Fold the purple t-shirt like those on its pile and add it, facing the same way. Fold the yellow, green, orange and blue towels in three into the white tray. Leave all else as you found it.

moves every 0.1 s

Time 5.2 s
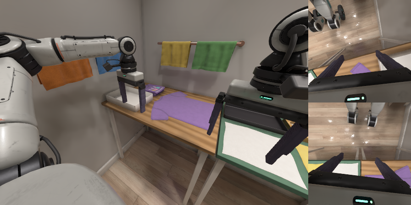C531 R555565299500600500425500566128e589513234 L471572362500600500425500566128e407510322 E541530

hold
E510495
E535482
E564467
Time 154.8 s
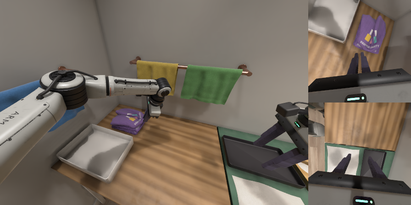C536 R589590297495599511535491593069e630531225 L483610362468592524491471595010e439533312 E510535

L496496496493508500500
L496497496493508501500
L496497497494507501503
L497498499497504500500
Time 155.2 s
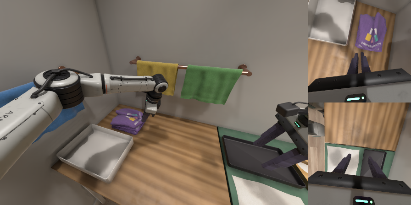C536 R589590297495599511535491593069e630531225 L481608360470594519503481598010e437533312 E510535

hold
hold
L500500500500500500495
hold
hold
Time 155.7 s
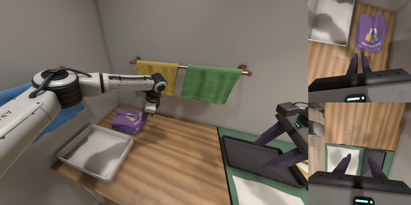C536 R589590297495599511535491593069e630531225 L481608360471594519504482598013e436533312 E510535

B500500495
B500500483
L501500499 B500500466
R501500499 L502499499 B500500451
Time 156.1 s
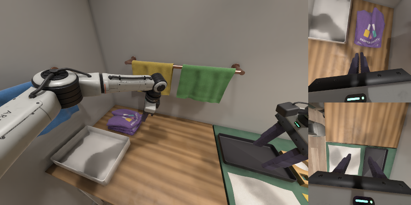C536 R589590297495599511535491593069e631531225 L481608360471594518504482598007e436533312 E510535

L502499500 B500500441
R501500499 L502500500 B500500438
B500500442
B500500452
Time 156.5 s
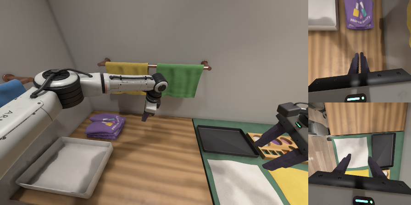C536 R589590297495599511535491593069e630531225 L482608360470594518504482598007e437533312 E510535

B500500466
R499500501 L498500500 B500500483
hold
R499500501 L498500501
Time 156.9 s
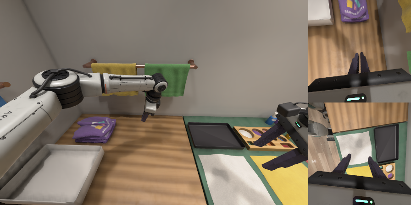C536 R589590297495599511535491593069e630531225 L481608360470594519504482598007e436533312 E510535

hold
hold
hold
E512501
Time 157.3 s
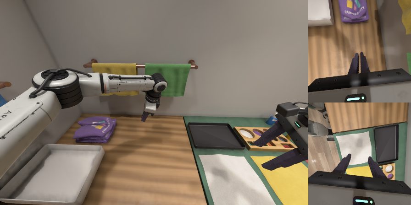C536 R589590297495599511535491593069e630531225 L482608360471594519505482598007e436533312 E510535

E538505
E567508
E585510
E582510
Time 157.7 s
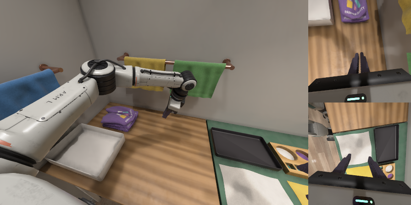C537 R605590268499599512560491580069e624531188 L519607359477594526532482593007e462532325 E526537

E557507
hold
hold
hold
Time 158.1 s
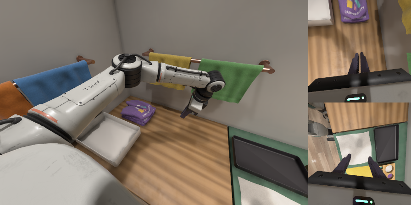C539 R609589252500599512571491570069e617530170 L538607355481594529545482587007e476532330 E535538

hold
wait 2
L491501504499500500500
L483502508498500499500
L479502509497500499500
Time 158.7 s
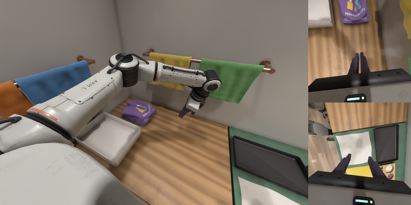C539 R609589252500599512571491570069e617530170 L534607357482594528545483588007e472532331 E535538

L478502510497501499500
L477503511497501499500
L476503511496500499500
L475503512496500499500
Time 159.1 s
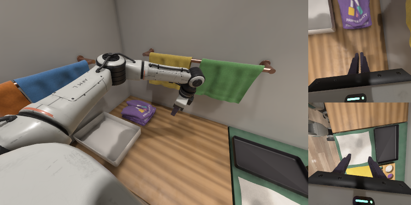C539 R609589252500599512571491570069e617530169 L524608361484596523546487588007e461533335 E535538

L473503513496501499503e474500505
L472503513496501499503e473497503
L472502514496500499503e473500502
L472502514496500499503e476503502
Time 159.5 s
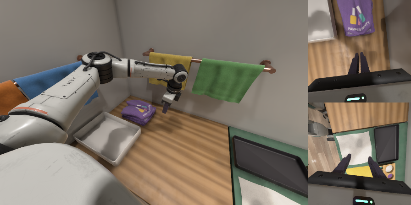C539 R609589252500599512571491570069e617530170 L512609367486597517546491588010e449532337 E535538

L472502514496501499497
L471503514497501499500
L472503515497500498500
L472503515498500498500
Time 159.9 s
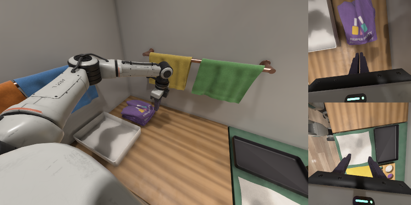C539 R609589252500599512571491570069e617530169 L500611373488598513547494588004e438534337 E535538

L472503515498500498500
L473502514498500497500
L474502514498500497500
L475502514499500498500e482501496
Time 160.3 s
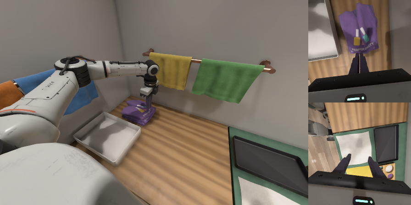C539 R609589252500599512571491570069e617530169 L487612380492599509547496588004e428536336 E535538

L476502514499499498500e486500497
L478502513499499498500e488500497
L479502512499500498500
L480501512499500498500
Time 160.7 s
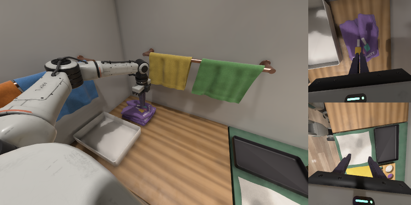C539 R609589252500599512571491570069e617530169 L477613386495600507546496589004e422536334 E535538

L482501511499500498500
L490501506
hold
hold
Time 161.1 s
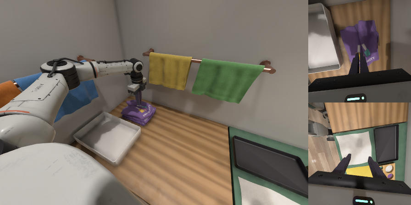C539 R609589252500599512571491570069e617530169 L472613389497600506546496589004e420537333 E535538

L491500506499500501505
L482501512499500501511
L479502514499500501500
L479503515499500501518
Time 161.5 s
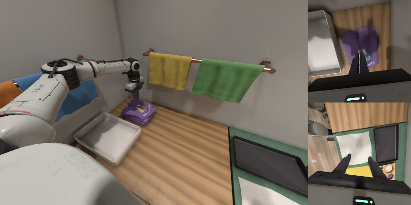C539 R609589252500599512571491570069e617530169 L466614393496600504546498589012e420538333 E535538

L480504514
L482506513499499501506
L485507511
L488509509499500501500
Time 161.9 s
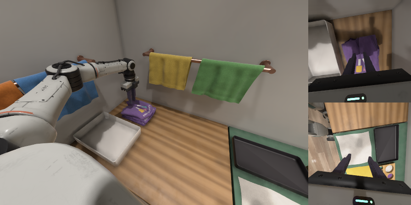C539 R609589252500599512571491570069e617530169 L458616399495600502546500589028e422540334 E535538

L491514507
L493518505
L495520504e503505500
L497520503
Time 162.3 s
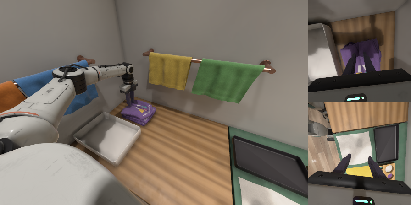C539 R609589252500599512571491570069e617530169 L454624402495600502546501589028e424543335 E535538

L499513501
hold
hold
hold
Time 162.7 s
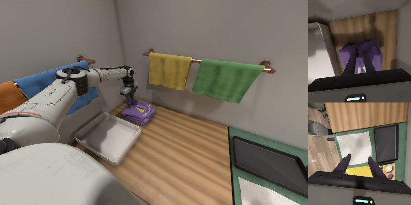C539 R609589252500599512571491570069e617530170 L454627402495600502546501589028e425544335 E535538

hold
L500501500
L500503500
L500504500
L500505500
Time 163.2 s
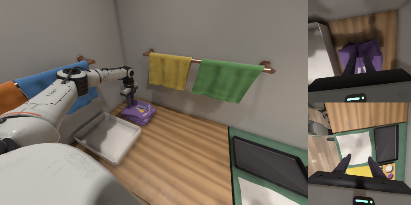C539 R609589252500599512571491570069e617530170 L454628402495600502546501589028e425544335 E535538

L500505500
L500505500
L500505500
L500505501
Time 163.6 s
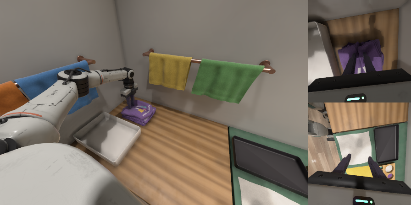C539 R609589252500599512571491570069e617530170 L454630402495600502546501589028e425545335 E535538

L500505501
L499506500
L499500500
hold
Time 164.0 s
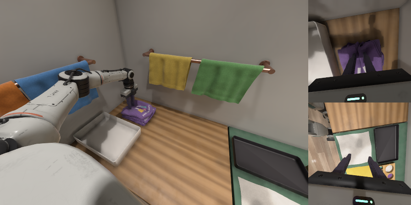C539 R609589252500599512571491570069e617530170 L454630402495600502546501589028e425546335 E535538

hold
hold
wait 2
L499502500500500500506
L499501500
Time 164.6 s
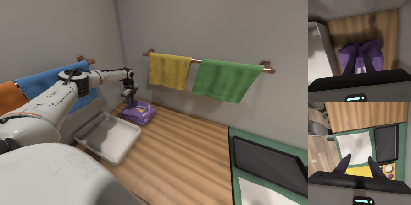C539 R609589252500599512571491570069e617530170 L454630402495600502546501589028e425546335 E535538

hold
hold
L500501500500500500507
hold
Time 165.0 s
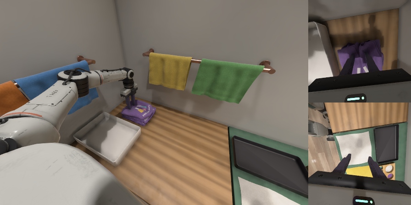C539 R609589252500599512571491570069e617530170 L454630402495600502546500589041e425546335 E535538

L500501500500500500507
L500501501
L500501501500500501507
hold
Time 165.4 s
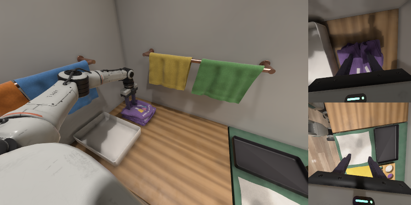C539 R609589252500599512571491570069e617530170 L454630402495600502546500589054e426546335 E535538

L500501500500500500507
hold
L500501500500500500507
hold
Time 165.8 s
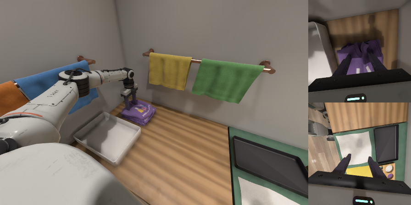C539 R609589252500599512571491570069e617530170 L454630403495600502546500589068e426546335 E535538

L501501501500500500507
hold
L500501500500500500507
L500500500
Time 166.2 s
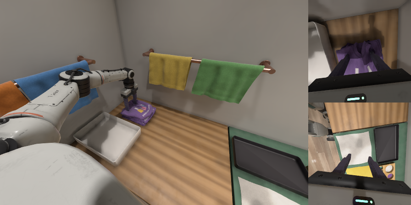C539 R609589252500599512571491570069e617530170 L454630403495600502546500589081e426546335 E535538

L500500501500500500507
hold
L501501500500500500507
hold
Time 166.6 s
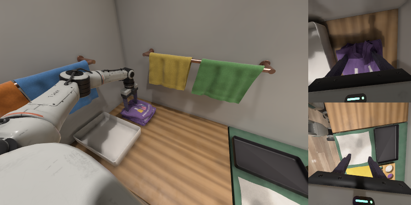C539 R609589252500599512571491570069e617530170 L454630403495600502546500589095e426546335 E535538

L500501501500500500507
hold
L500501501500500500507
hold
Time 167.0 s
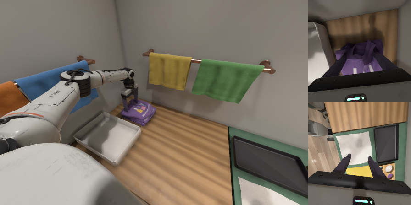C539 R609589252500599512571491570069e617530170 L454630403495600502546500589109e427546335 E535538

L500500500500500500507
L500501500
L500501501500500500507
hold
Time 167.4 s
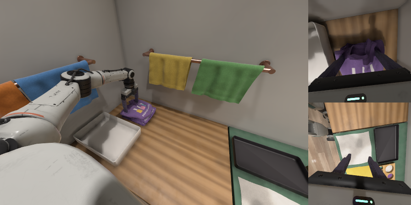C539 R609589252500599512571491570069e617530170 L454630403495600502546500589123e427546335 E535538

hold
hold
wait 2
L502493499500500500497
L503486498500500499492
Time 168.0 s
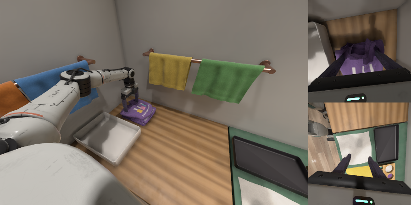C539 R609589252500599512571491570069e617530169 L455628403495600502546500589123e427546335 E535538

L504482498
L505481496501500499490
L508482494501500500488
L509483493501500500477
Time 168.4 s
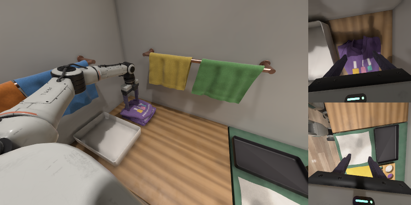C539 R609589252500599512571491570069e617530170 L458620401496600504546499589092e423542335 E535538

L510485490501500499500
L511486489501500499490
L512488488
L510490489500500499500
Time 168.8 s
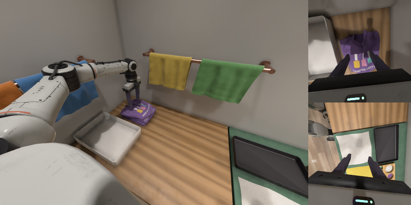C539 R609589252500599512571491570069e617530170 L463614396497600505546497589080e419539333 E535538

L506495494
hold
L501500500500500500500
L500500500
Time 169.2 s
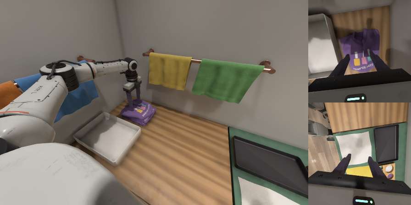C539 R609589252500599512571491570069e617530169 L464614395497600506546496589080e418539333 E535538

hold
L498500501500500500497
L493501507500500500497
L486502513499500501500
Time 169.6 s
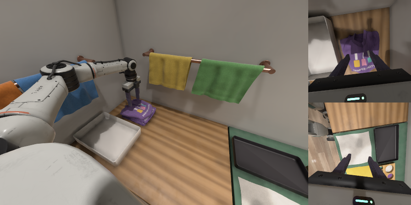C539 R609589252500599512571491570069e617530170 L461614397497600505546497589077e419539333 E535538

L483503515
L483505516500500501496e509499502
L483507515500500502500
L484508515500500502497
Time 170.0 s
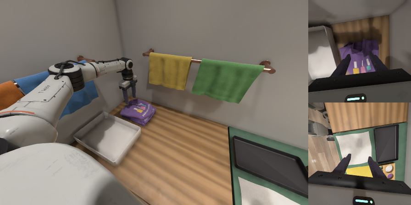C539 R609589252500599512571491570069e617530170 L454616404495600504546499589070e423539334 E535538

L486511512
L489512510500500501500
L491514507
L494517506
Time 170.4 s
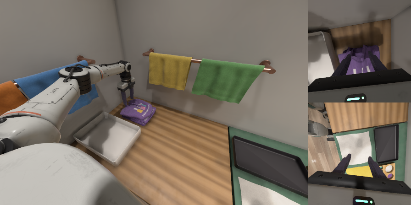C539 R609589252500599512571491570069e617530169 L449622408494600503546500589070e428543336 E535538

L495519504
L497517502
L499510502
L500503501
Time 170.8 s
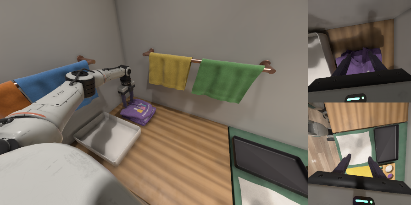C539 R609589252500599512571491570069e617530169 L448628409494600503546500589070e431547336 E535538

hold
L500500500
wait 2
L500502500
L500504500
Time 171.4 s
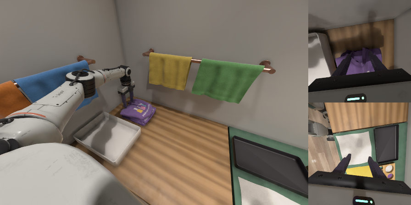C539 R609589252500599512571491570069e617530170 L448629409494600504546500589070e431547336 E535538

L501505500
L501504500
L500504500
L499505500
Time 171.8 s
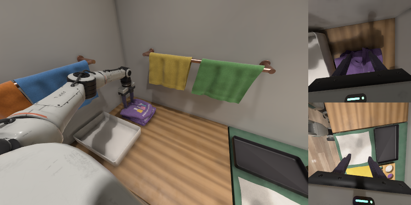C539 R609589252500599512571491570069e617530170 L448630409494600504546500589070e431548336 E535538

L500505500
L500504500
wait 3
L499502500500500500492
hold
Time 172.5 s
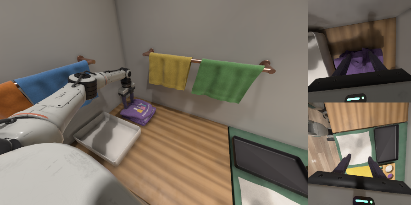C539 R609589252500599512571491570069e617530170 L448632409494600504546499589070e431549336 E535538

L500501500
hold
L500501500499500501495
hold
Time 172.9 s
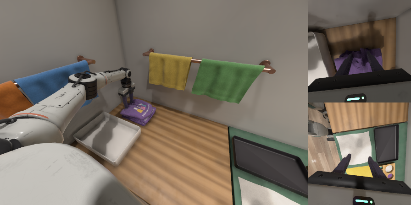C539 R609589252500599512571491570069e617530170 L448632409494600503546500589057e433549336 E535538

L500501500500500500500
hold
L500500500500500500493
hold
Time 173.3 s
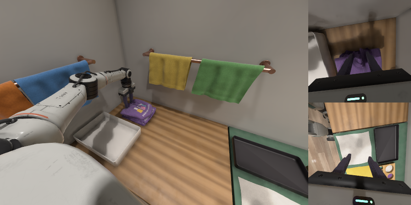C539 R609589252500599512571491570069e617530170 L448632409494600503546500589050e432549336 E535538

hold
hold
L500501500500500500495
hold
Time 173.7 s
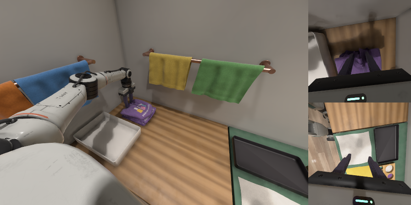C539 R609589252500599512571491570069e617530170 L448632409494600504546500589046e432549336 E535538

L499500499
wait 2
L500501500
L500501500500500500493
hold
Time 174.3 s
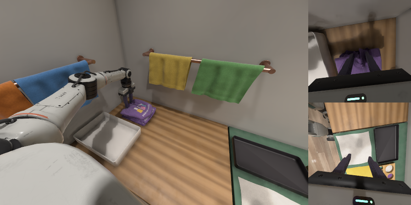C539 R609589252500599512571491570069e617530170 L448632409494600504546500589045e432549336 E535538

hold
L500500500499500500504
hold
hold
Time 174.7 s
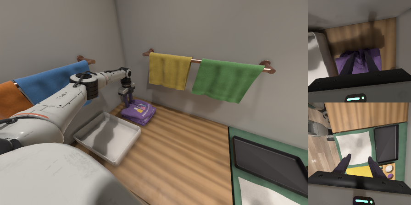C539 R609589252500599512571491570069e617530170 L448632409494600503546500589040e433549336 E535538

hold
L500501500500500500493
hold
L500500500
L500500500500500500504
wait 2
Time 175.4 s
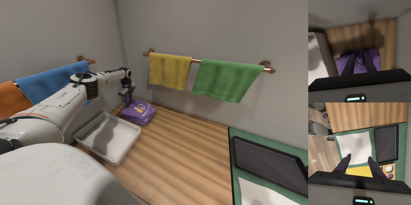C539 R609589252500599512571491570069e617530170 L448632409494600503546500589034e432549336 E535538

L500500500500500501495
hold
L500500500500501500493
L500501500500501500504
